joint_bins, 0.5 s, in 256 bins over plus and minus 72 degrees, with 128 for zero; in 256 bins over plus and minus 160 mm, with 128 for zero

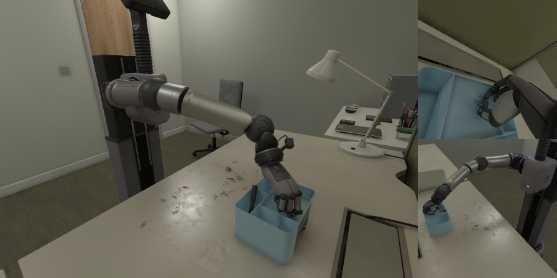R joints 99 15 49 42 87 53 -100, 718 -199 79, 8 4 -100, 74 -67 3, 0, tips 14 31 90, 16 46 92, 5 37 54, -9 35 48. Torso joints 679. Camera 774 -589 396, -53 77 -35, 83 56 -2

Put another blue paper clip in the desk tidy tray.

128 128 128 129 128 128 128 17 128 122 129 128 133 129 128 128 128 128 128 128 128
